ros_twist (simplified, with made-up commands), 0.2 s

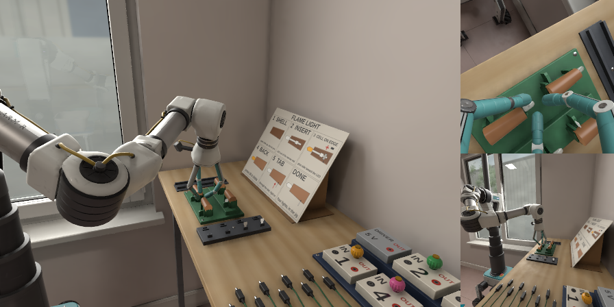R 575 -60 53, 0 36 -93, 86 48 18, 17, tips 0 -16 200, 12 7 199, -13 8 200. Base. Camera 347 -911 492, 34 88 -33, 94 -35 0

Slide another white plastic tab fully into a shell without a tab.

twist: {linear: {x: 0.015, y: -0.043, z: 0.113}, angular: {x: -0.11, y: -0.47, z: 0.52}}
gripper: {position: 0.020}
thumb: {thumb_x: 0.000, thumb_y: 0.000, thumb_z: 0.000}
index: {index_x: 0.000, index_y: 0.000, index_z: 0.000}
middle: {middle_x: 0.000, middle_y: 0.000, middle_z: 0.000}
cmd_vel: {linear: {x: 0.000, y: 0.000}, angular: {z: 0.00}}
